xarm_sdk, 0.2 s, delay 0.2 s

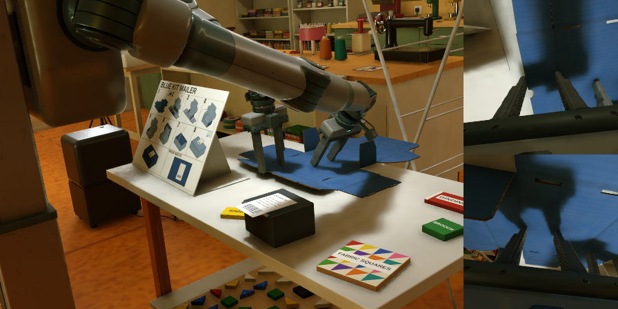R 754 40 19, 0 60 -80, -100 -1 0, 56. L 594 83 33, 7 0 -100, 100 0 7, 58. Base. Camera -245 -1100 516, 49 82 -29, 84 -54 -10
right.set_servo_cartesian([753.7, 40.1, 19.4, -179.8, 37.0, -89.2])
right.set_gripper_position(372)
left.set_servo_cartesian([594.3, 83.2, 33.0, 176.1, -0.2, 90.1])
left.set_gripper_position(387)
base.move(0.0, 0.0, 0.0)

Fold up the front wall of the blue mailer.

right.set_servo_cartesian([750.7, 40.5, 1.1, -179.8, 36.1, -89.1])
right.set_gripper_position(374)
left.set_servo_cartesian([622.4, 83.2, 64.0, 172.4, 0.1, 90.1])
left.set_gripper_position(372)
base.move(-0.1, 0.0, 0.0)
